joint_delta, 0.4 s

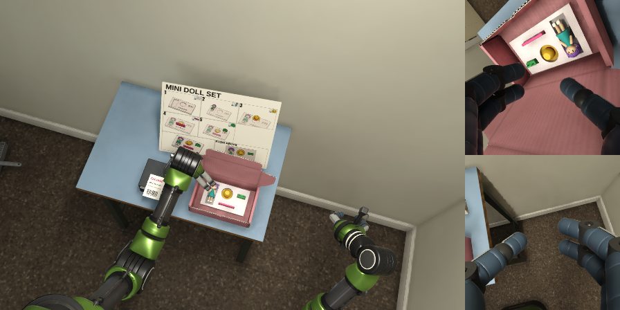R joints 29 18 120 53 -107 87, 590 -377 1143, 61 -11 -79, -17 -98 0, 30, tips 0 -24 146, 12 23 147, -12 23 146. L joints -10 26 85 -10 -89 -115, 645 81 976, -2 -44 -90, 62 70 -36, 34, tips 0 26 145, 12 -25 146, -12 -25 147. Torso joints 696. Base. Camera 133 -53 2477, 38 4 -92, 26 -96 6

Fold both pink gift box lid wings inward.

R455512425523490425499t500500500i500500500m500500500 L564500506564409768492t500494499i500504499m500504499 B500500500
